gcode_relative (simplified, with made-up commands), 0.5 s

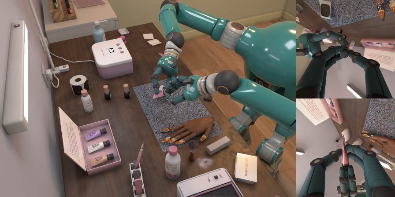R 618 -171 156, 78 48 -41, -60 36 -71, 6, tips 0 -15 145, 12 6 145, -12 11 146. L 615 -124 186, 21 -81 -55, 84 44 -33, 9, tips 0 13 145, 12 -13 146, -12 -14 146. Camera 1111 417 818, -44 -60 -67, -77 63 -5

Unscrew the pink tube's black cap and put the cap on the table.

T1 G91 G1 X-1.1 Y0.5 Z-1.5 A2.3 B-7.1 C-5.1 S0.0
T2 G91 G1 X-2.0 Y0.9 Z-0.9 A-1.4 B35.6 C24.4 S0.0
T2 M100 (thumb) 0.0 -1.1 -1.0
T2 M100 (index) 0.0 1.2 -1.2
T2 M100 (middle) 0.0 0.5 -1.1
